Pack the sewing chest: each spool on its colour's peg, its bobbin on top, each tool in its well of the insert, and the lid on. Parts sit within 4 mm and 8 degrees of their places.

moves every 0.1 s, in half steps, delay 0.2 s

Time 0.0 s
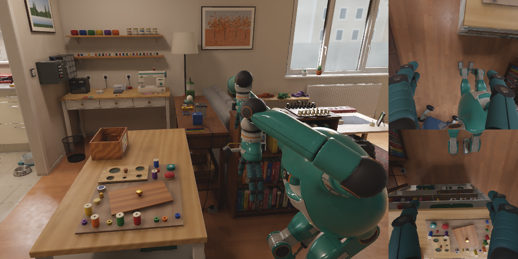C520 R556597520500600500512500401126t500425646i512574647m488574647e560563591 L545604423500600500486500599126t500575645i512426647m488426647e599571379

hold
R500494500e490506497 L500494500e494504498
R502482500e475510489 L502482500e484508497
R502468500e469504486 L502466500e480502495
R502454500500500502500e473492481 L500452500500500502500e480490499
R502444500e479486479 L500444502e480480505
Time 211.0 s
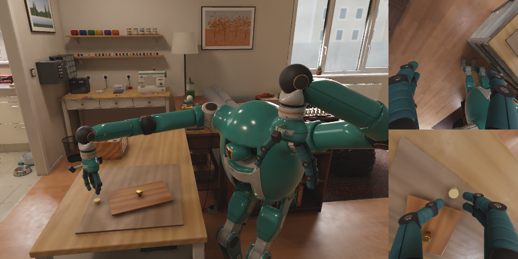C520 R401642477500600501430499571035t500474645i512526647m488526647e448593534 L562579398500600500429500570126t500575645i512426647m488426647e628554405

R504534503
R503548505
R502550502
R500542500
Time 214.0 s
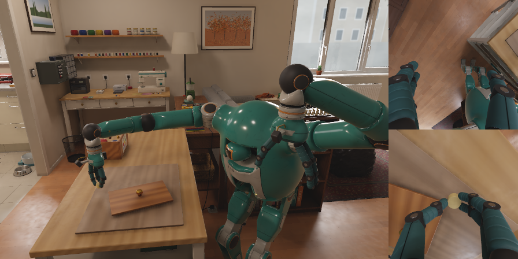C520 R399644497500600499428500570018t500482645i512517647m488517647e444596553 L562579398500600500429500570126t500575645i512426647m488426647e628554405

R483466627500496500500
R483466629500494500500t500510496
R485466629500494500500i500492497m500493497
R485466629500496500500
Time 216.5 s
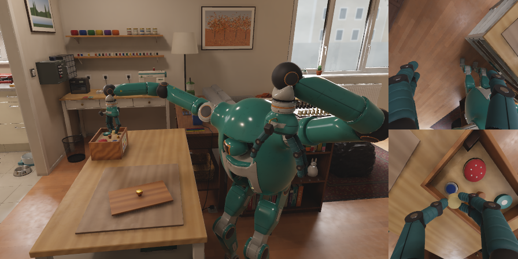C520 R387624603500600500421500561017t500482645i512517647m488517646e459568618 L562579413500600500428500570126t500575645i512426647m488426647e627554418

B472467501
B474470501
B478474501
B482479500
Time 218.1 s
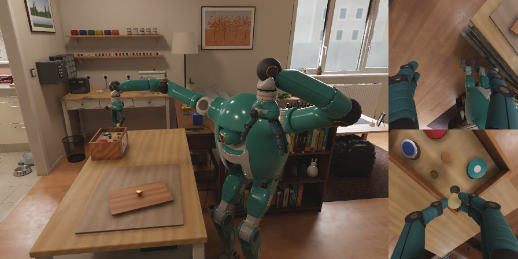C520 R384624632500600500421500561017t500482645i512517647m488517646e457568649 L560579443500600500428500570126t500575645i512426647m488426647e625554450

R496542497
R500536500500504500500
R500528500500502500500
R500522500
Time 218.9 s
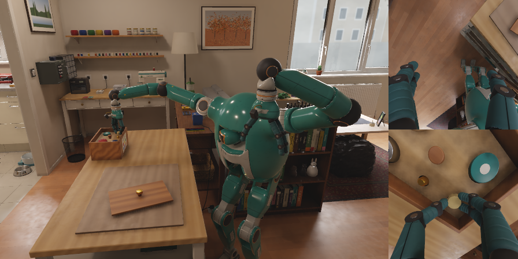C520 R384637632501600502425500566017t500482645i512517647m488517646e455573649 L560579443500600500428500570126t500575645i512426647m488426647e625554450

Rt500507498i500493498m500495499
Rt500502499i500498499m500498499
Rt500499500i500501500m500501500
R500496500t500498500i500502500m500502500
R500478500t500497500i500503500m500503500
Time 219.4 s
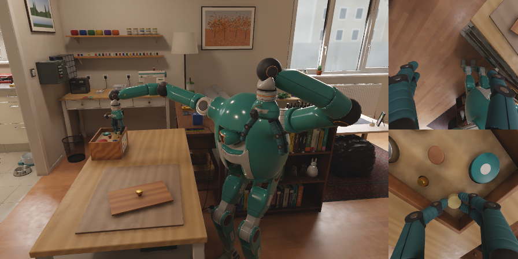C520 R384637632501600502425500566018t500482646i512517647m488517646e455573649 L560579443500600500428500570126t500575645i512426647m488426647e625554450

R501456496
R511438476500504500500i500502500
R522436451500510500500
R535454419500518500500
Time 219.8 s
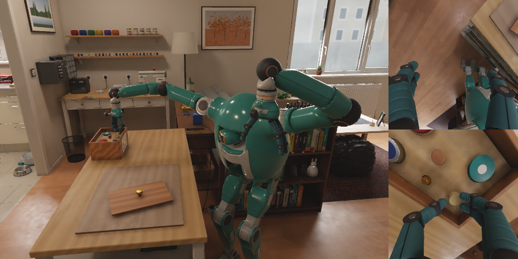C520 R384632632501600502425500566024t500479646i512520647m488520646e455572649 L560579443500600500428500570126t500575645i512426647m488426647e625554450

R544482395500528498500
R546502385498540498500
R546508383498550498500
R548510383498554498500
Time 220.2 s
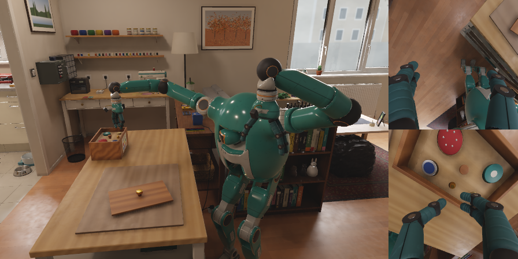C520 R389623619500600502432499574026t500478646i512521647m488521646e456569649 L560579443500600500428500570126t500575645i512426647m488426647e625554450

R548510383498556500500
R548510383498558500500
R548512383500558498500
R548512383500558498500
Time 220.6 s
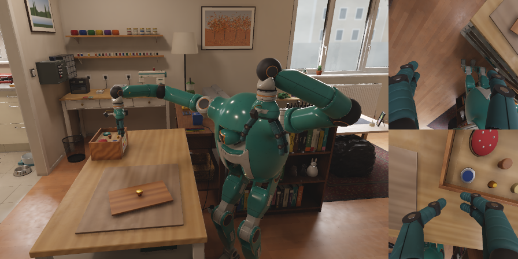C520 R401625590501600501468499595026t500478646i512521647m488521646e451576643 L560579443500600500428500570126t500575645i512426647m488426647e625554450

R548510383500558500500
R548510385500556500500
R548510385498556498500e479516414
R548510385498556498500e485504413
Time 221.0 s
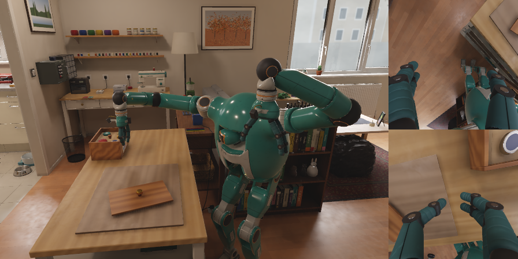C520 R411627565500600501510499599026t500478646i512521647m488521646e444586629 L560579443500600500428500570126t500575645i512426647m488426647e625554450

R548510385500558500500e490498408
R548512383500558500500e495500403
R548510385500556500500e502506398
R547510387500556500500
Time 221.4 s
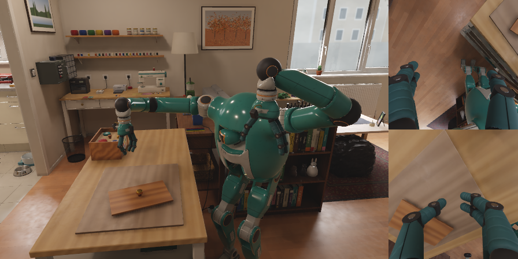C520 R420629543501600500545499589026t500478646i512521647m488521646e440588609 L560579443500600500428500570126t500575645i512426647m488426647e625554450

R548510385500556500500
R548512385500548500500
R545510387500540502500
R543512397500530502500
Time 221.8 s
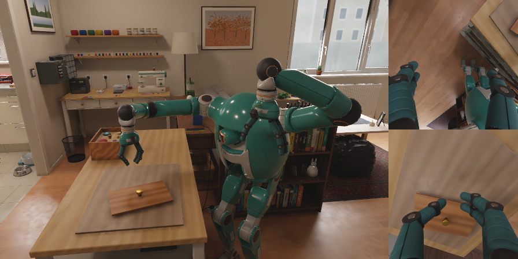C520 R432632515501600501581499559026t500478646i512521647m488521646e442590586 L560579443500600500428500570126t500575645i512426647m488426647e625554450

R536514411498518500500
R525520436498510500500
R516524462
R508518483
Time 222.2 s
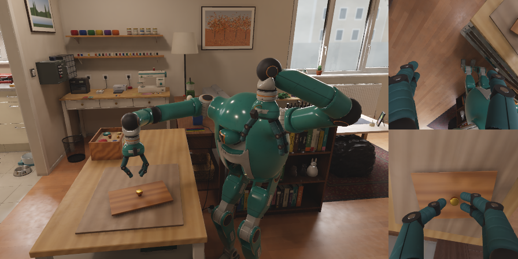C520 R441635492500600501592499539026t500478646i512521647m488521646e451590564 L560579443500600500428500570126t500575645i512426647m488426647e625554450

hold
hold
hold
R500516498t500494500i500506500m500506500
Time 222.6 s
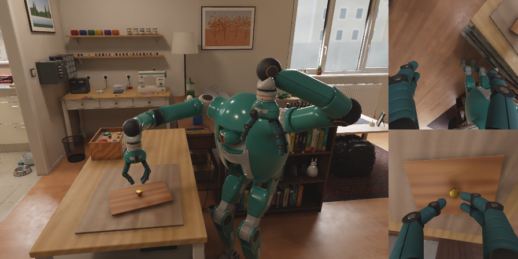C520 R443639487500600500593500537026t500478646i512521647m488521646e454591559 L560579443500600500428500570126t500575645i512426647m488426647e625554450

R500534498
R502546498
R502548498
R500542498
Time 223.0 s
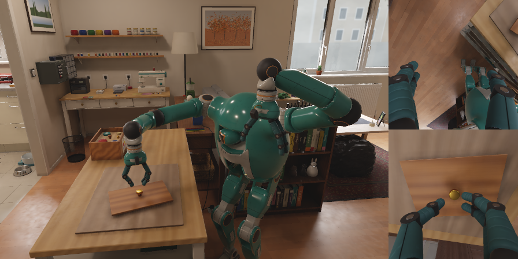C520 R443641487500600500593500537031t500475646i512524647m488523646e454593559 L560579443500600500428500570126t500575645i512426647m488426647e625554450

R500530500
R500514500
hold
hold
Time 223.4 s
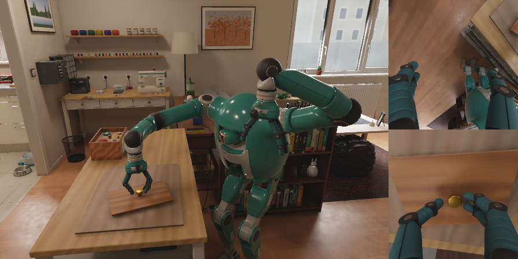C520 R443651486500600500593500537037t500472646i512527647m488527646e454597559 L560579443500600500428500570126t500575645i512426647m488426647e625554450

R500500500
Rt500505500i500495500m500496500
Ri500494500m500495500
R502500500t500505500i500494500
Rt500505500i500494500m500495500
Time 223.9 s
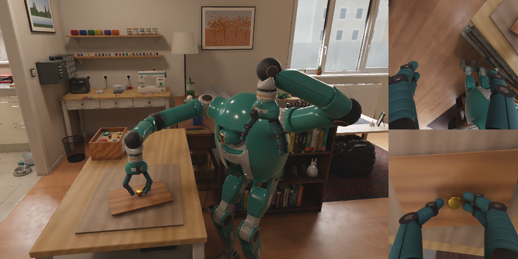C520 R443651486500600500593500537033t500475646i512525647m488525646e454598559 L560579443500600500428500570126t500575645i512426647m488426647e625554450

Rt500505500i500494500m500495500
Rt500505500i500494500m500495500
Rt500501500i500499500m500495500
Rt500505498i500495498m500497499
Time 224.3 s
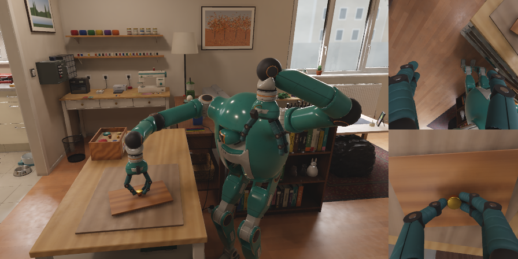C520 R444651486500600500593500537022t500480646i512519647m488519647e454598560 L560579443500600500428500570126t500575645i512426647m488426647e625554450

Rt500515494i500488495m500490496
Rt500523489i500482492m500484493
Rt500522490i500483493
Rm500484494
Ri500483494
hold
R500496500
R500480502
R496462509500498502500t500522489i500482493m500483493
R480454537498496502500t500524488i500481492m500481492
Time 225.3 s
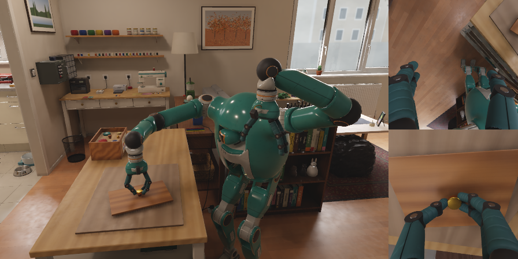C520 R443651487501600500593499537017t500483645i512516646m488517646e454598560 L560579443500600500428500570126t500575645i512426647m488426647e625554450

R464456568500492500500
R446458593500484498500
R442458603500476500500
R441460608500468500500
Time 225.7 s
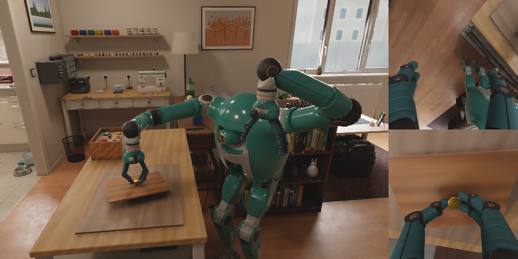C520 R438642497500600500591500542017t500483645i512516646m488518646e449594567 L560579443500600500428500570126t500575645i512426647m488426647e625554450

R441460608500460500500
R439460610500458500500
R439460610500458500500
R441462608500458500500
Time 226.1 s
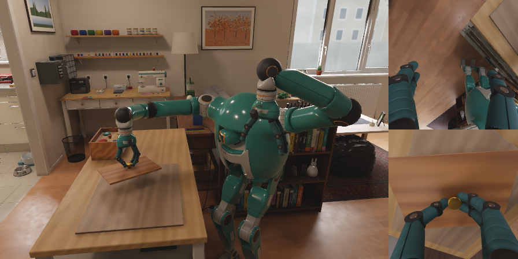C520 R426635517500600499580501560017t500483645i512516646m488518646e441590589 L560579443500600500428500570126t500575645i512426647m488426647e625554450

R441460608502458500500
R439460610502460500500
R439460608500458500500
R439462608500458502500
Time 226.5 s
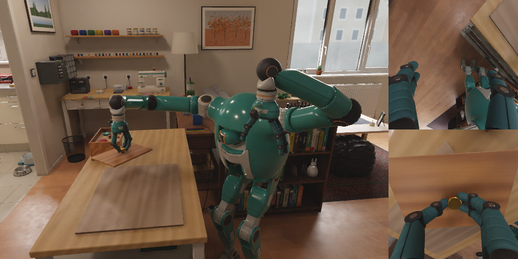C520 R412625544500600500554500584017t500483645i512516646m488518646e440584609 L560579443500600500428500570126t500575645i512426647m488426647e625554450

R439460610500458502500
R438460612500458502500
R441460610500458502500
R439466610502460502500
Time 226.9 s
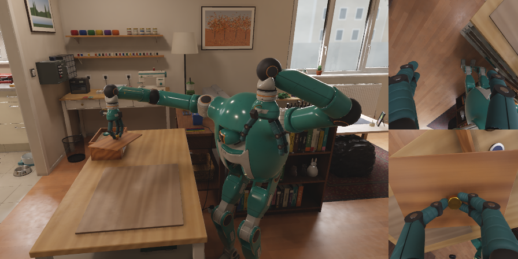C520 R400618565500600499529501596017t500483645i512516646m488518646e443579623 L560579443500600500428500570126t500575645i512426647m488426647e625554450

R439476608502464500500
R448504598502474500500
R457530579500482502500
R474544548
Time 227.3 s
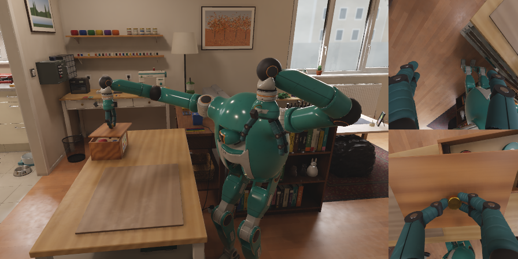C520 R386611592501600499498501600017t500483645i512516646m488518646e445575630 L560579443500600500428500570126t500575645i512426647m488426647e625554450

R488542520502496500500
R497526504502498500500
hold
hold
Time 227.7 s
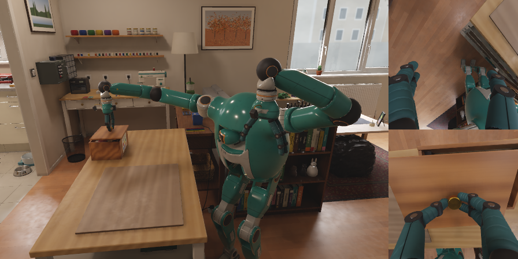C520 R381619601501600499492501600017t500483645i512516646m488518646e446577633 L560579443500600500428500570126t500575645i512426647m488426647e625554450

hold
R493502515
R484504529502502498500
R481506535503502496500
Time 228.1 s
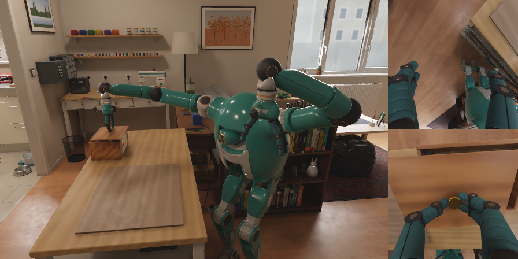C520 R381620601500600500492500600017t500483645i512516646m488518646e446577633 L560579443500600500428500570126t500575645i512426647m488426647e625554450

R481506533503500496500
R481506535503500496500
R483504531
R490508520
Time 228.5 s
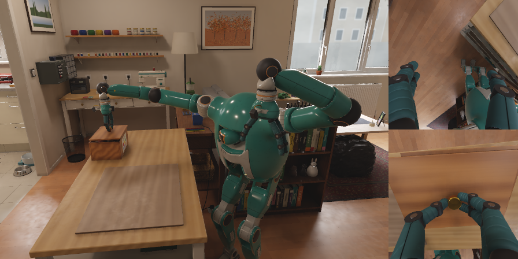C520 R376622609503600501493499600017t500483645i512516646m488518646e445578630 L560579443500600500428500570126t500575645i512426647m488426647e625554450

R494510509502500500500
R497506504
R498498502
R495496503
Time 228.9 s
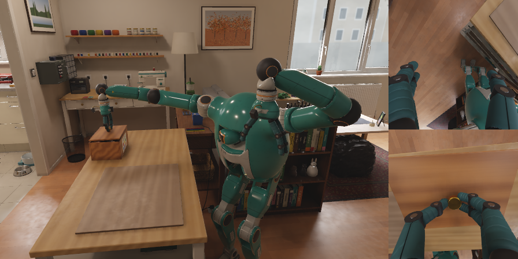C520 R374625613504600502493498600017t500483645i512516646m488518646e444579628 L560579443500600500428500570126t500575645i512426647m488426647e625554450

R495498503
R500504502503500505500
R504506501505502507500t500523489m500480491
R504506499
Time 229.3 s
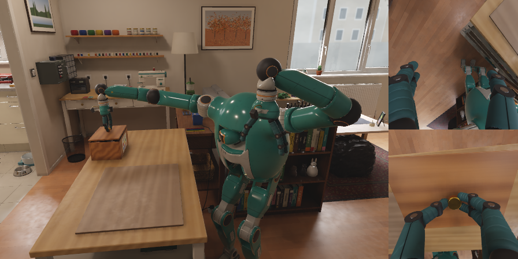C520 R373625613503600502493498600017t500483645i512516646m488518646e443579626 L560579443500600500428500570126t500575645i512426647m488426647e625554450

R502506500500500502500
hold
hold
R500502500t500518492i500486494m500485494
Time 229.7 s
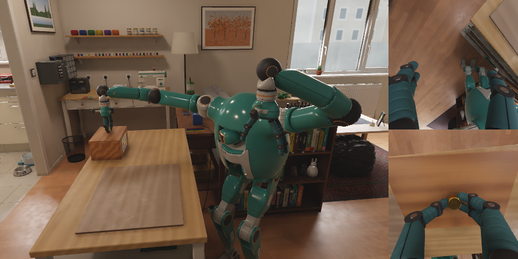C520 R374626613500600504493496600016t500483645i512516646m488517646e445579630 L560579443500600500428500570126t500575645i512426647m488426647e625554450

Rt500506498i500495498m500495498
Rt500499500i500501500m500501500
R500498500t500498500i500502500m500502500
R502478500t500497500i500503500m500503500
R506456499t500497500i500504500m500504500
R527440497498500500500t500488500i500513500m500512500
R550434496496500499500t500481500i500520500m500519500
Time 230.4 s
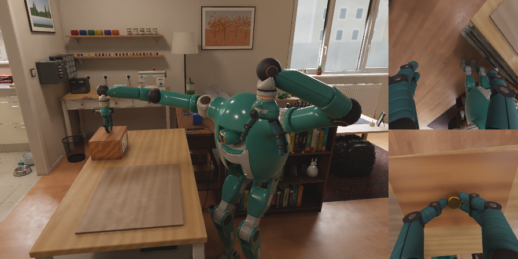C520 R374626613500600504493496600022t500480645i512518647m488520646e445579630 L560579443500600500428500570126t500575645i512426647m488426647e625554450

R568436497496500499500t500478500i500523500m500521500
R574446497496500499500m500515500
R564456497496500499500
R548468495
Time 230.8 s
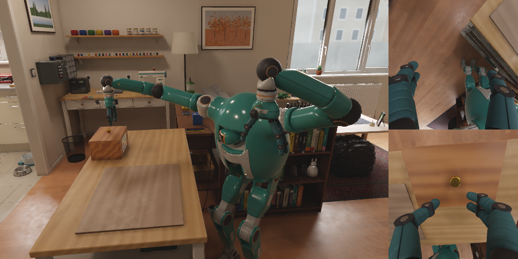C520 R383611612500600502493498600058t500462645i512537647m488537647e450572639 L560579443500600500428500570126t500575645i512426647m488426647e625554450

R527484497
Rm500501500
R500500500
hold
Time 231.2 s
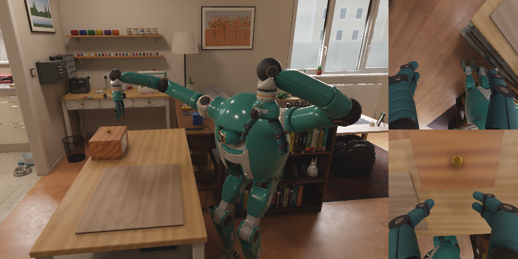C520 R394604611499600501493499600073t500454645i512545647m488545646e456566647 L560579443500600500428500570126t500575645i512426647m488426647e625554450

hold
hold
hold
hold
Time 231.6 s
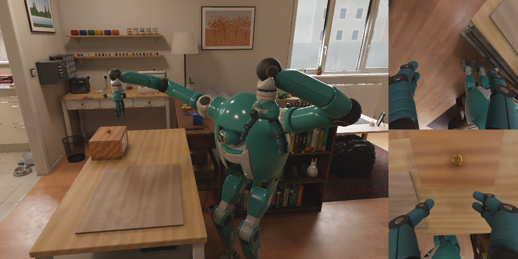C520 R394604611500600500493500600074t500454645i512545647m488545646e456566647 L560579443500600500428500570126t500575645i512426647m488426647e625554450

hold
hold
hold
hold
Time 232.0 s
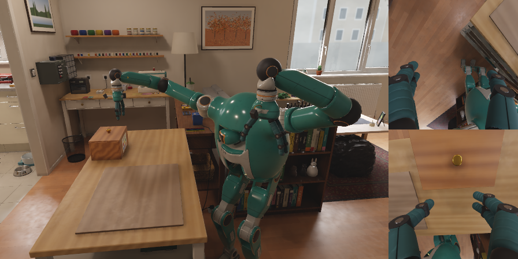C520 R394604611500600500493500600074t500454645i512545647m488545646e456566647 L560579443500600500428500570126t500575645i512426647m488426647e625554450

hold
hold
hold
hold
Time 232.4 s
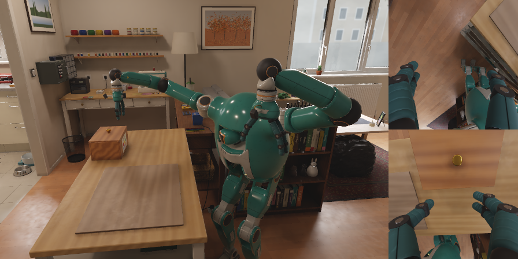C520 R394604611500600500493500600074t500454645i512545647m488545646e456566647 L560579443500600500428500570126t500575645i512426647m488426647e625554450

done
